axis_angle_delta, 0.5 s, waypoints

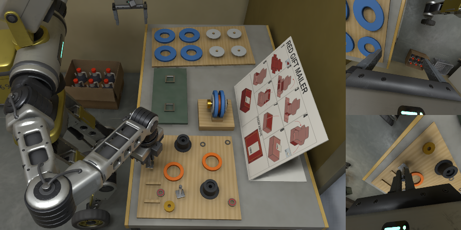R 346 -291 82, 0 0 -100, 61 79 0, 9. L 323 351 142, 0 0 -100, -100 5 0, 110. Base. Camera 364 -737 909, 8 59 -80, 99 -12 0

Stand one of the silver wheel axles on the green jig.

right position: 9.1 16.9 0.9; rotation: -0.04 -0.18 0.98 0.6; gripper: 0.6
left position: 0.0 0.0 0.0
